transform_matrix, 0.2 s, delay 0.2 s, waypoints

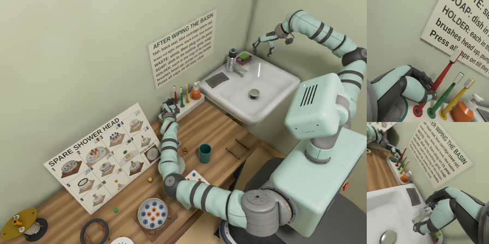R 522 -382 312, 0 0 -100, 94 34 0, 52, tips 12 7 105, 17 71 106, 3 71 105. L 725 14 117, 20 -95 -25, -98 -20 0, 7, tips 13 -30 104, 20 -49 105, 6 -49 105. Base. Camera 112 494 968, 46 -39 -80, -69 -73 -4
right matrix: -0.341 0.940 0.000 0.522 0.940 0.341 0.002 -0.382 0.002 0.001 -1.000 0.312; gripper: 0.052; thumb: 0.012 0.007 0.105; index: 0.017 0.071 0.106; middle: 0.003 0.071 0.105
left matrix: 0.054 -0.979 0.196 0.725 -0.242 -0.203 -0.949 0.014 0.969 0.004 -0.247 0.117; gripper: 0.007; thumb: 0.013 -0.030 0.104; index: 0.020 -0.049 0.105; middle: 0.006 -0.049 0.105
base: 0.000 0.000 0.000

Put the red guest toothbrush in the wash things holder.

right matrix: -0.332 0.943 0.003 0.521 0.943 0.332 0.001 -0.382 0.000 0.003 -1.000 0.313; thumb: 0.013 0.006 0.105
left matrix: 0.047 -0.979 0.199 0.725 -0.236 -0.204 -0.950 0.014 0.971 -0.002 -0.241 0.110; gripper: 0.000; thumb: 0.014 -0.040 0.101; index: 0.019 -0.043 0.103; middle: 0.005 -0.045 0.103
